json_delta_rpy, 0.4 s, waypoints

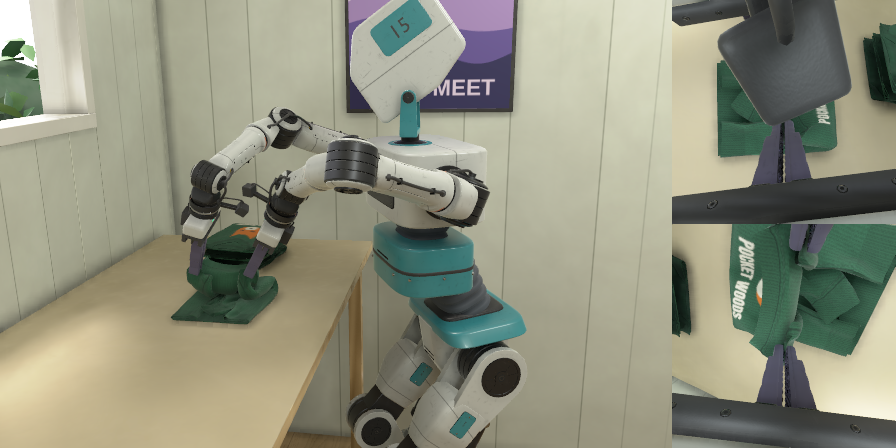R 574 -93 899, 15 -40 -90, 40 86 -31, 4. L 450 -35 898, 34 -45 -83, -40 -86 31, 4. Base. Camera 607 1421 1379, -24 -94 -25, -97 25 -2

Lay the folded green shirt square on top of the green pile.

{"right": {"position": {"x": 10.0, "y": 18.6, "z": -28.9}, "rotation": {"roll": -1.4, "pitch": -0.6, "yaw": 0.8}, "grip": 0.05}, "left": {"position": {"x": 9.5, "y": 19.6, "z": -28.6}, "rotation": {"roll": -0.9, "pitch": -0.6, "yaw": 0.2}, "grip": 0.00}}
